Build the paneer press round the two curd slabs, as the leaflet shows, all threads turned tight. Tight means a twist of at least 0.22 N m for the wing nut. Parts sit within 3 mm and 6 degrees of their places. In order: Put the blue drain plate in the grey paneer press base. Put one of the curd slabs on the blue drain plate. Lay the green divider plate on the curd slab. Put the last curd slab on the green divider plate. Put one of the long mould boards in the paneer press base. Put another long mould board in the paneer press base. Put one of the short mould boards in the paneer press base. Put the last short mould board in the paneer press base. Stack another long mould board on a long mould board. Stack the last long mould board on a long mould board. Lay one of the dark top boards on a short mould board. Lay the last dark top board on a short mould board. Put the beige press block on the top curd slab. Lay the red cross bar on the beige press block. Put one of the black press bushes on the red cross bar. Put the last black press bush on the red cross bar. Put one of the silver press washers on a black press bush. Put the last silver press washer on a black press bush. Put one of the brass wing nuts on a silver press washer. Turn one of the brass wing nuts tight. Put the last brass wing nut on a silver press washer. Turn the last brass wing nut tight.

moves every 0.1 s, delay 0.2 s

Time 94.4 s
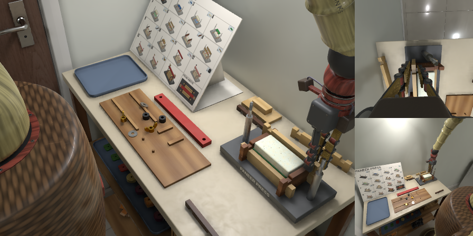C541 R576660394499600500416499445021e512508376

R498482518501498498500
R499490531502497498500
R501496543502497497500
R500499550503496496500
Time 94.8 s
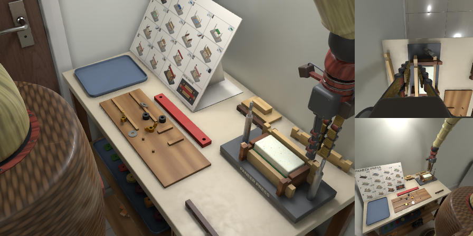C541 R577651401502600502418503443021e508503379

R500500552503496496500
R501501550504496496500
R500505546504496496500
R501514535503497497500
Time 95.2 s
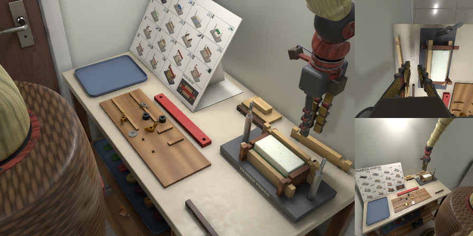C541 R578652423507600505421509439021e506506389

R503521524503498498500
R502523512
R502517504
R501508500
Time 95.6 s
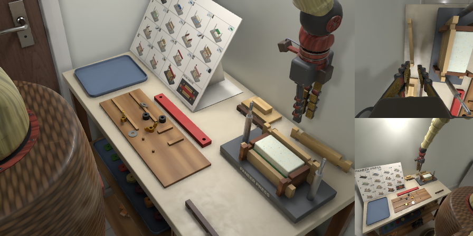C541 R579660435510599508424513437021e507514396

hold
hold
hold
R499499498
